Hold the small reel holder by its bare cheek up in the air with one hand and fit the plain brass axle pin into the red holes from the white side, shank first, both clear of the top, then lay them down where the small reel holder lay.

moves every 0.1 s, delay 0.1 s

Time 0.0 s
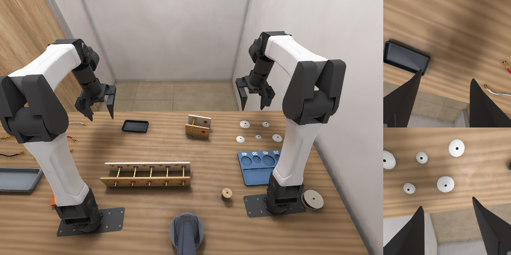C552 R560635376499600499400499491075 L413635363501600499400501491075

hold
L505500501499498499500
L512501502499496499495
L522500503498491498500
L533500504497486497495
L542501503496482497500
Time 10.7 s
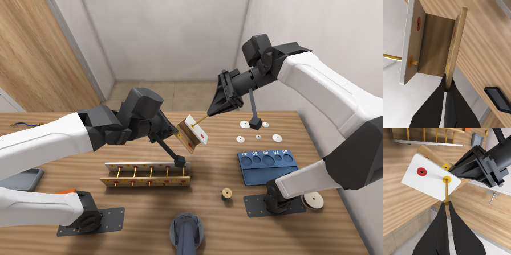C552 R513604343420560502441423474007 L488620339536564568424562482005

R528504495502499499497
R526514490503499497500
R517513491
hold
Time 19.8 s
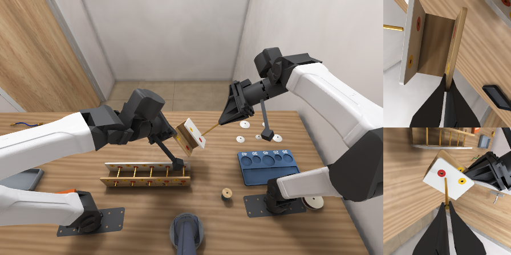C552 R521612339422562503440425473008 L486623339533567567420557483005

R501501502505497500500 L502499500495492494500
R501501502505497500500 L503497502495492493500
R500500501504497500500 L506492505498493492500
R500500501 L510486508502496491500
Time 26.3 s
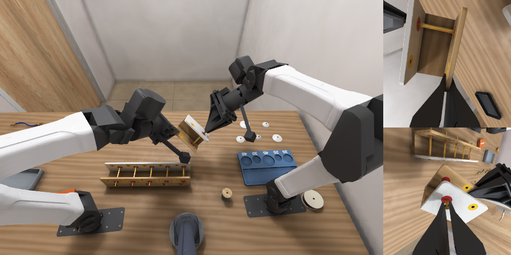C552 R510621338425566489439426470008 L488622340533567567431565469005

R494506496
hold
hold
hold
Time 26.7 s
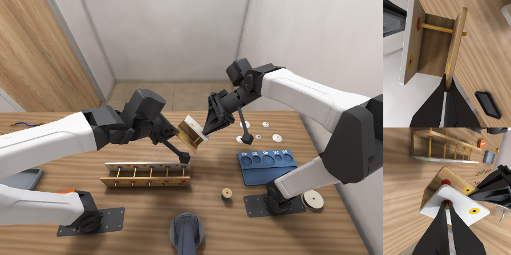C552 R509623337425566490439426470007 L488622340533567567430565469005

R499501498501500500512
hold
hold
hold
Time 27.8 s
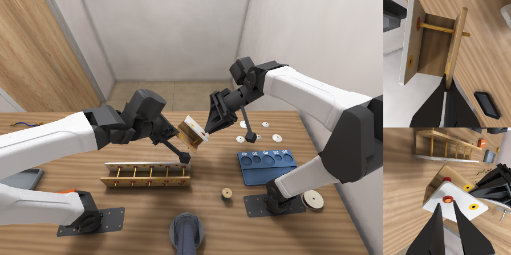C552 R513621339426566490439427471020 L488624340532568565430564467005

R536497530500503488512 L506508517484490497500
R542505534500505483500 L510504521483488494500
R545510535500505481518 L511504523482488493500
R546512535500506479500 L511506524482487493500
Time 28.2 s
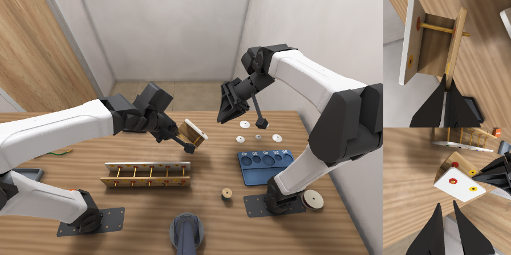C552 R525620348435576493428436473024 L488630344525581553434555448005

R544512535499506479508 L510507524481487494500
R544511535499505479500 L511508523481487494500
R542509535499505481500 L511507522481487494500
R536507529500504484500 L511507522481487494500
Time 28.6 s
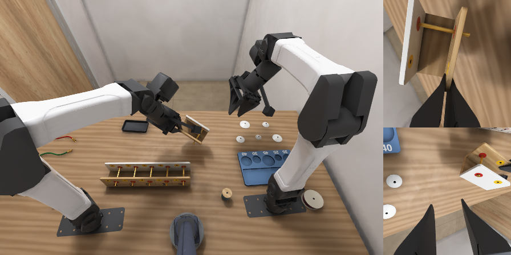C552 R539624360455589496413455479043 L490634350522591536445542428005

R527505521500503488500 L511507523480487494500
R517503512 L510508524480487494500
R509502506500501497503 L509509524480487494500
L509510523480487494500
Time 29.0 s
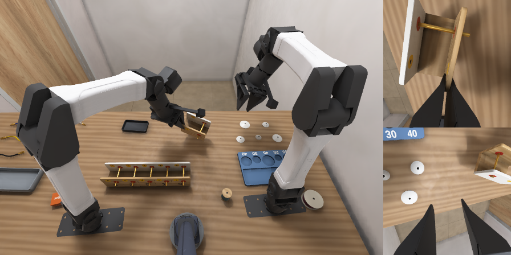C552 R547625366466594498408466482043 L493639356522596517458525413005

R503501502 L510511522481488495500
L510513519483489495500
L509516515486491496500
L507521510490494496500
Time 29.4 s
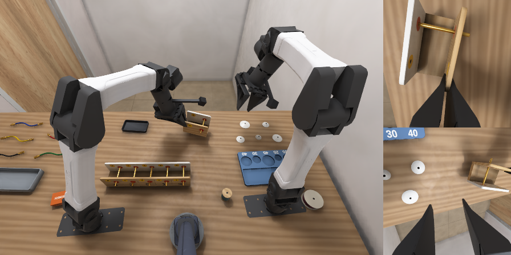C552 R547625366466594498408466482046 L495645363524597497472504404005

L505525506
L504522504498498497500
L503518503
L502514501
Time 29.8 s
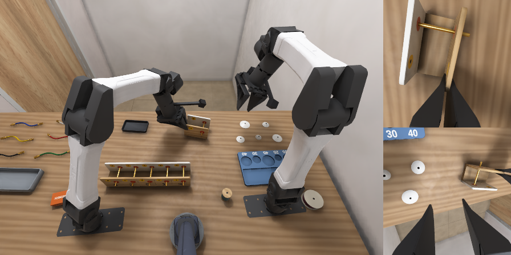C552 R547625366466594498408466482046 L496651364526596495475501403005

L500514500
L498513499
hold
hold
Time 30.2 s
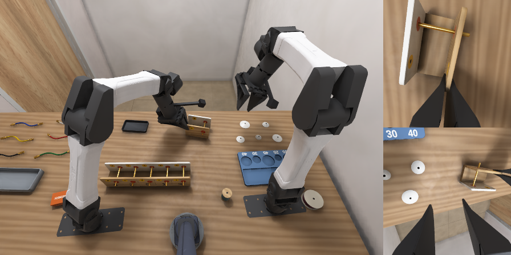C552 R547625366466594498408466482046 L496652365528596494475502403005

L497513499499499501521
hold
hold
L499506501499499501500
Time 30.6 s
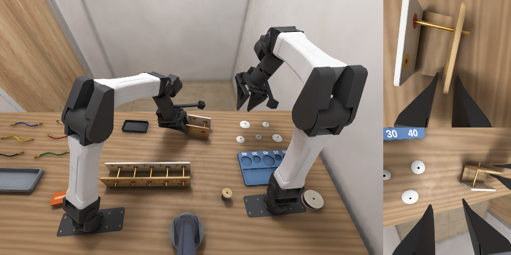C552 R547625366466594498408466482046 L496654364528596494475501403026

L499499502
L498486504501500500500
L496475505501500499500
L492467506
L486463505503502500503
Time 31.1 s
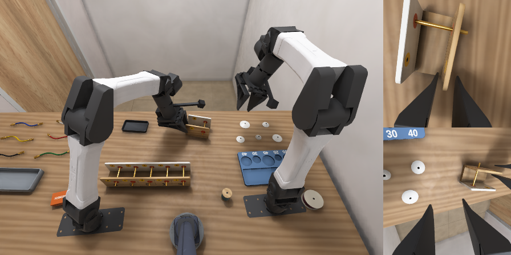C552 R547625366466594498408466482046 L495650364528596493475500403026

L479461506505506501500
L471463507508510502507
L462467509509515503500
L456471508509518504506
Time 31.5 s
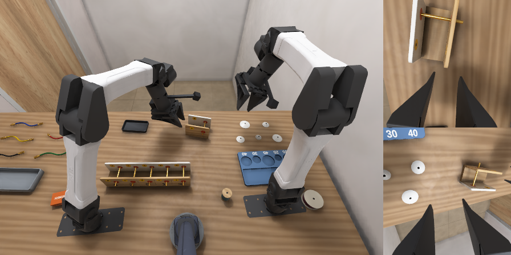C552 R547625366466594498408466482046 L489642365526596494470502405036

L454473508509519504500
L459476507509517503503
L468480506507514502500
L479485505505509501500
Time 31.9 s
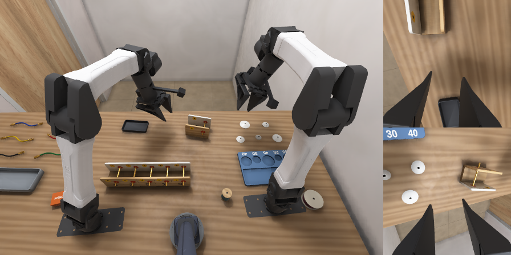C552 R547625366466594498408466482046 L475635368520598497450508414045

L488488503
L494492502503502500500
hold
hold
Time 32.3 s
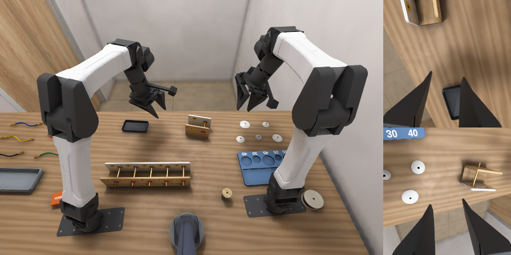C552 R547625366466594498408466482046 L470633369520598499443510418045

hold
hold
hold
hold
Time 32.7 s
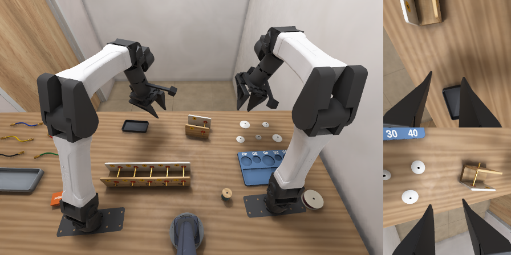C552 R547625366466594498408466482046 L470633369520598499443510418045

hold
hold
hold
hold
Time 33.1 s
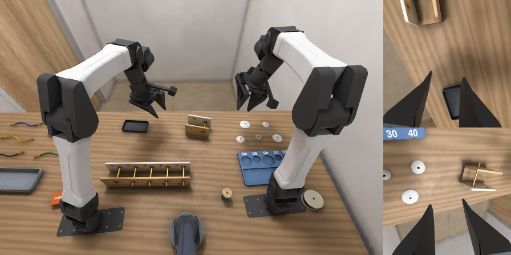C552 R547625366466594498408466482046 L470633369520598499443510418045

done
